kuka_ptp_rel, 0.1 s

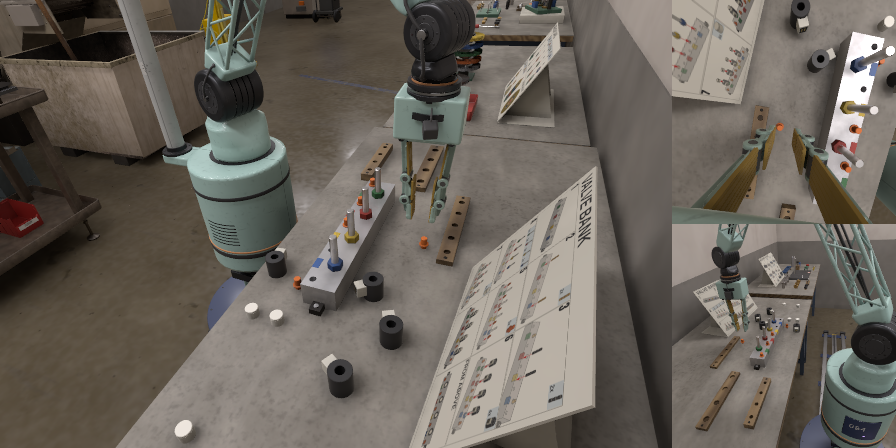R joints 109 26 119 -1 36 69, -172 -592 108, 0 2 -100, -6 100 2, 34. Torso joints 37. Base. Camera -866 -736 582, 72 36 -59, 40 -91 -7

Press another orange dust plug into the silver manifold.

PTP_REL {A1 -0.06, A2 0.89, A3 0.20, A4 0.03, A5 -1.11, A6 0.03}
